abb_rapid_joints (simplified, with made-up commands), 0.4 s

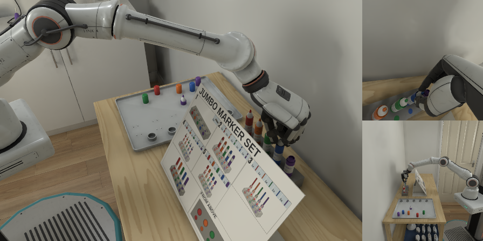R joints 41 54 54 -30 43 19, 685 -577 136, 1 -1 -100, 50 -86 2, 2, tips 22 51 176, 22 84 178, 10 64 89, -15 61 79, -31 60 72. Torso joints 496. Base. Camera 130 -900 715, 44 63 -64, 79 -61 -6
MoveAbsJ [41.2,53.8,53.8,-30.0,43.4,18.9], v10, fine, tool0;
g_MoveTo 2.1;
Set_thumb [21.6,51.0,176.1];
Set_index [22.2,84.5,177.6];
Set_middle [9.7,64.3,88.8];
Set_ring [-14.7,60.8,79.4];
Set_little [-31.3,59.9,72.3];
Set_torso [495.9];
Set_base [0.0,0.0,0.0];

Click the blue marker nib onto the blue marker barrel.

MoveAbsJ [41.1,54.1,54.0,-30.1,42.9,19.3], v20, fine, tool0;
g_MoveTo 0.0;
Set_thumb [21.7,55.0,175.1];
Set_index [22.7,80.9,176.8];
Set_middle [9.1,63.9,89.8];
Set_ring [-14.7,60.7,79.5];
Set_little [-31.1,60.0,72.8];
